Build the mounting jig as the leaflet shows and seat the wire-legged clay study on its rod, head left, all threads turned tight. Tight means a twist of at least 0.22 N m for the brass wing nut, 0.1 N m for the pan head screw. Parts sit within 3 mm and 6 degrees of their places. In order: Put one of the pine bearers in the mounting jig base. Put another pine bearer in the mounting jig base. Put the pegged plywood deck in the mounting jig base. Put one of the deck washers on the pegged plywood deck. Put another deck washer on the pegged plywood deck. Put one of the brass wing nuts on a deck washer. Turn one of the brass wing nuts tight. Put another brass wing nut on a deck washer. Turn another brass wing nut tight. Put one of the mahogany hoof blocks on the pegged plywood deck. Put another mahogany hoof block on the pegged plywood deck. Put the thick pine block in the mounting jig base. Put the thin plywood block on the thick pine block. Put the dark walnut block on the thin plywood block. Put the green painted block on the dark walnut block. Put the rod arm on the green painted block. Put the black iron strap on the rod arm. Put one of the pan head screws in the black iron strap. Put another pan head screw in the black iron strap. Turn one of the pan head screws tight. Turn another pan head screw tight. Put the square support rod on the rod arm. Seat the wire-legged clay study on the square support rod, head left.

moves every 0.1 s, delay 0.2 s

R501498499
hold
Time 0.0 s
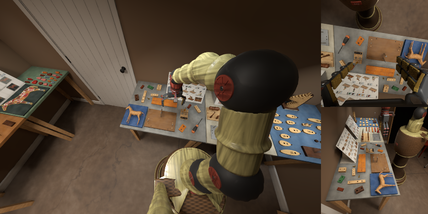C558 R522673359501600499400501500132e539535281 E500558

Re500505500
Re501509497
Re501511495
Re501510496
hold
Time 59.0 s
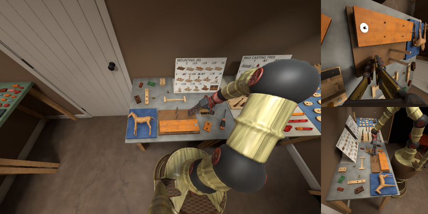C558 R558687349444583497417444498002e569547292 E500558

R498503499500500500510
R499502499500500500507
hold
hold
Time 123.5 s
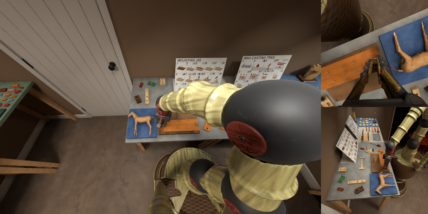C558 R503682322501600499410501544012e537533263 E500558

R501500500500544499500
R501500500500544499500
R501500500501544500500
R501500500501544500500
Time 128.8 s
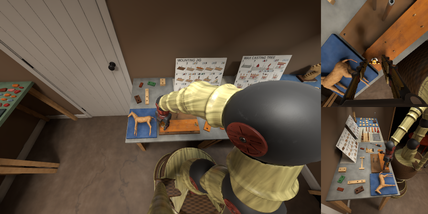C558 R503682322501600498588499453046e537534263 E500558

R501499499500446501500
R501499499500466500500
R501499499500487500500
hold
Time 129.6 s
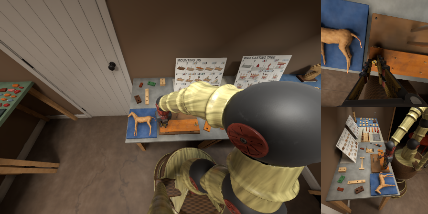C558 R503682322500600499597500523013e537534263 E500558

hold
hold
R502498499500522500504
R502498499500545499500
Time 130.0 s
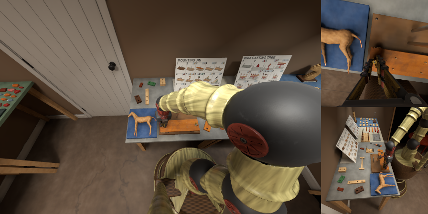C558 R503682322500600499598500521012e537534263 E500558

R502498499500557499500
R502498499500558499500
R502498499500558499500
R502498499500557499500
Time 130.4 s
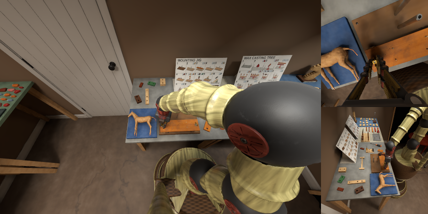C558 R503682322500600499589499454012e537533263 E500558

R502498499499557499500
R502498499499558499500
R502498498500558499500
R502498498500558499500
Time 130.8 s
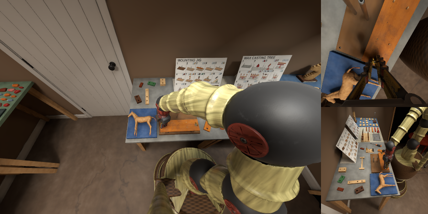C558 R503682322500600499527499404012e537534263 E500558

R501498498499558500500
R501498498499558500500
R501498498499558500500
R501498498499558500500
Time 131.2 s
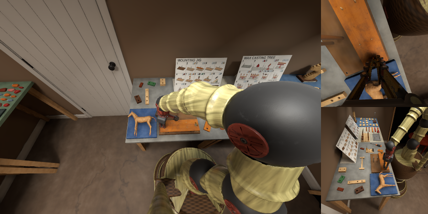C558 R503682322500600499448499414012e537534263 E500558

R501498498500557500500
R501498498500557500500
R501498498499558500500
R501498499499558500500
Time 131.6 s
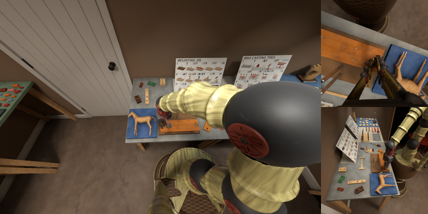C558 R503682322501600499402500479012e537533263 E500558

R500498499500557500500
R500498499500557500500
R500498499500557500500
R500498499500557500500
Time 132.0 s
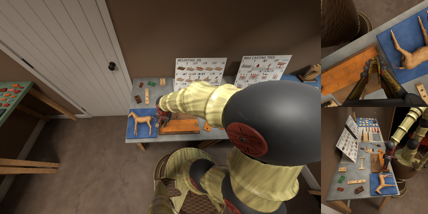C558 R503682322501600499418501557012e537534263 E500558

R500498499500557500500
R501498499500557500500
R501498499500557500500
R501498500500557499500
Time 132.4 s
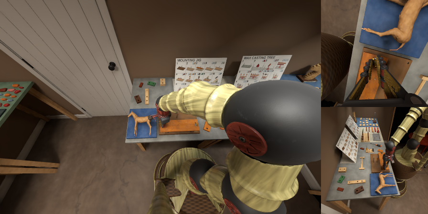C558 R503682322500600499496501600012e537533263 E500558

R501498500500557499500
R501498500500553499500
R501498500501534500500
R501498499501514500500
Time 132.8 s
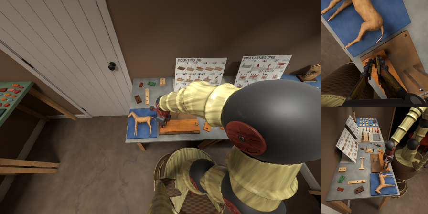C558 R503682322500600498567501575012e537533264 E500558

hold
hold
R501498500500498500534
R501498500500495500500
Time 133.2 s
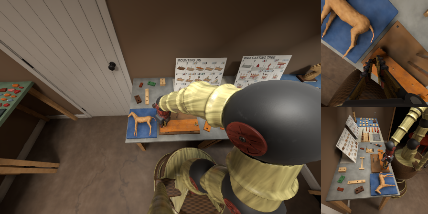C558 R503682322500600499571501571012e537533263 E500558

R501498499500491500500
R501498499501486500500
R501499499501480500500
R501499499500472500500
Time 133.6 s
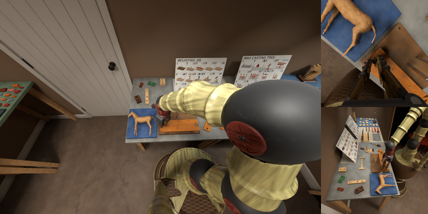C558 R503682322500600499559501581031e537533263 E500558

R501499499500460500500
R501498499500449500500
R501498499500444501500
R501498499500443501500
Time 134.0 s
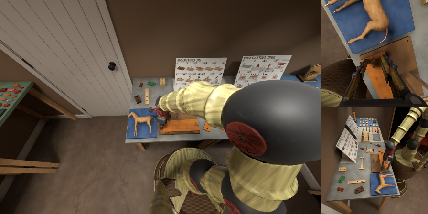C558 R503682322501600499501501600046e537533263 E500558

R501499499500443500500
R501499499500442500500
R501499499500442500500
R501498499500443501500
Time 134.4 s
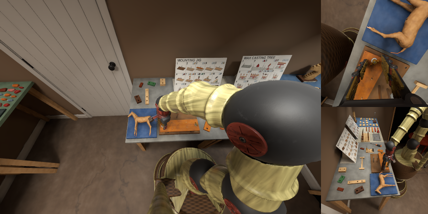C558 R503682322501600499427501569046e537534263 E500558

R501498499500443501500
R502498499500443500500
R502499499500443500500
R501499499500442500500
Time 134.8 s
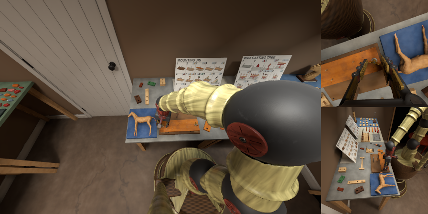C558 R503682322501600499400501504046e537534263 E500558

R501499499500442501500
R501498499500443501500
R501498499500443500500
R501498499500442500500
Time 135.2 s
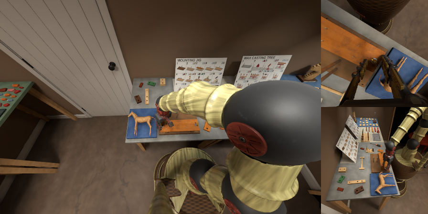C558 R503682322500600498430499429046e537534263 E500558

R500499499500442501500
R501499500500443501500
R501498499501443501500
R501498499501443500500
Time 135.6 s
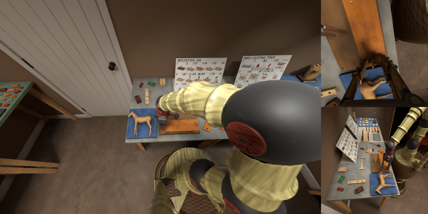C558 R503682322501600498515498401046e537534263 E500558

R501498499500443500500
R501499499500442500500
R501499499500442501500
R501499499500443501461
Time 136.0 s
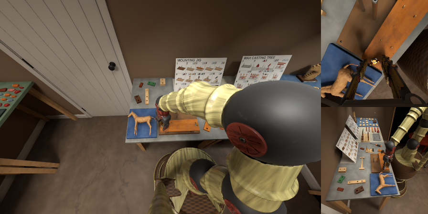C558 R503682322501600499577498436046e537534263 E500558

R501498499500443501500
R501498499500446500500
R501498499500465500500
hold
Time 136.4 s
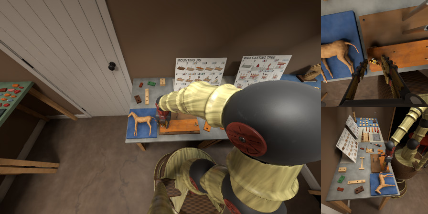C558 R503682322501600499599499511046e537534263 E500558

hold
R501499499
hold
hold
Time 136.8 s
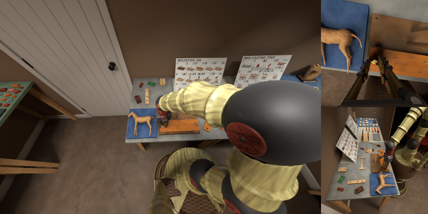C558 R503682322501600498597499523017e536534263 E500558

hold
hold
hold
R502498499501522500500
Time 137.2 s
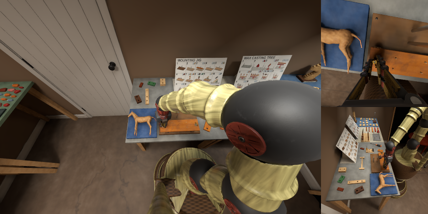C558 R503682322501600498597500523012e537534263 E500558

R502498499501545500504
R502498499500557500500
R502498499500558499500
R502498499500558499500
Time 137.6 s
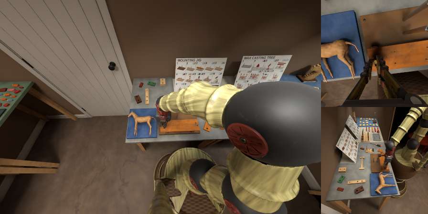C558 R503682322500600499593500463012e537534263 E500558

R502498499500557499500
R502498499499557499500
R502498499499558499500
R502498498500558499500
